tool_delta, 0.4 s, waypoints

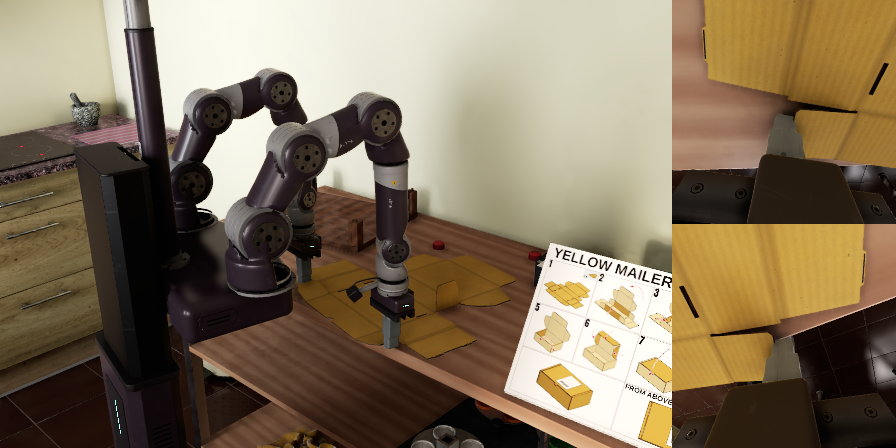R 90 825 1424, -3 100 1, 53 2 -85, 0. L -108 826 1745, 0 100 -2, 53 -2 -85, 0. Base. Camera 845, -1 36 93, 100 3 0

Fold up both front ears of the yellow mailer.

R502480473522493501501 L501521473479493499500 B500500500
